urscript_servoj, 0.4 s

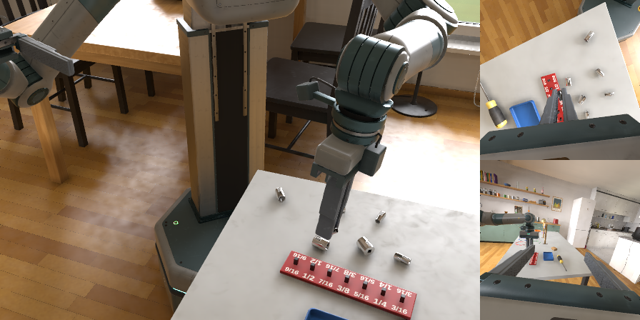R joints -13 40 52 120 -73 64 -38, 485 -493 1088, 84 54 -7, 55 -84 0, 128. L joints 72 -5 -65 56 -115 96 -91, 695 -109 875, -3 -11 -99, -57 82 -7, 11. Torso joints 689. Camera 1164 -425 1373, -78 29 -56, 35 94 -1
servoj([-0.2296, 0.7066, 0.8991, 2.0878, -1.2737, 1.1122, -0.6702]) # right
rq_move(0) # right
servoj([1.2626, -0.0826, -1.1336, 0.9752, -2.0039, 1.6796, -1.5827]) # left
rq_move(233) # left
set_torso([0.689])

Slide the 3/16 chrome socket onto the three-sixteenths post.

servoj([1.3006, -0.0643, -1.3036, 1.0754, -2.2155, 1.6223, -1.5508]) # left
rq_move(255) # left
